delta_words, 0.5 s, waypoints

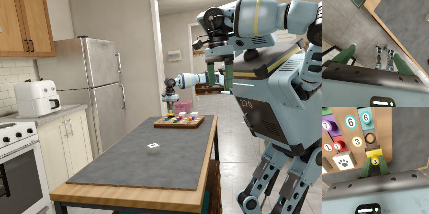R 38 350 1697, -6 100 3, -93 -7 36, 21. L 193 87 811, 0 100 0, -25 0 97, 110. Base. Camera 1275, -2 18 98, 100 10 0

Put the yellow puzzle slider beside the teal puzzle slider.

R right 2 down 6 near 5 cw 3 close 7 L right 0 B500500500
